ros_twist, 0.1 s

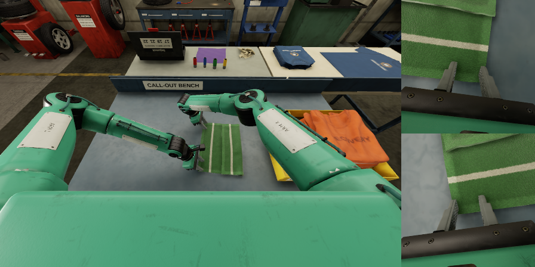R 648 -27 818, -7 -52 -85, -99 12 0, 37. L 383 -2 818, -6 -52 -85, -99 13 -1, 40. Base. Head 0 56. Camera 126 2 1496, 56 0 -83, 0 -100 0

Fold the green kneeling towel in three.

right_twist: {linear: {x: -0.012, y: 0.001, z: 0.010}, angular: {x: -0.02, y: 0.00, z: -0.04}}
right_gripper: {position: 0.029}
left_twist: {linear: {x: 0.009, y: -0.002, z: 0.001}, angular: {x: 0.07, y: 0.01, z: 0.08}}
left_gripper: {position: 0.030}
cmd_vel: {linear: {x: 0.000, y: 0.000}, angular: {z: 0.00}}
head: {pan: 0.00, tilt: 0.00}
